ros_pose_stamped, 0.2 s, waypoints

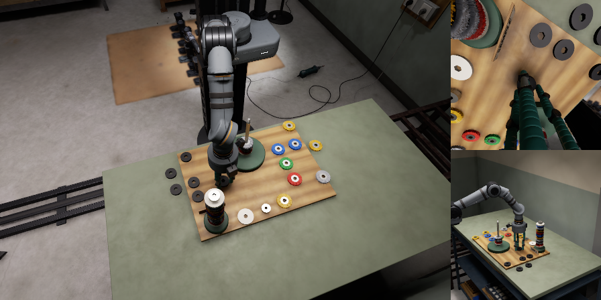R 591 -232 47, 1 0 -100, -35 -94 0, 44. Base. Camera 1012 -372 914, -53 19 -83, 33 94 0
pose: {position: {x: 0.5907, y: -0.2317, z: 0.0474}, orientation: {x: 0.984, y: -0.176, z: 0.003, w: 0.001}}
gripper: {position: 0.0443}
base: {forward: 0.0000, left: 0.0000, turn_left: 0.000}

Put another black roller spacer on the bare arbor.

pose: {position: {x: 0.5857, y: -0.2247, z: 0.0904}, orientation: {x: 0.986, y: -0.167, z: 0.003, w: 0.001}}
gripper: {position: 0.0387}
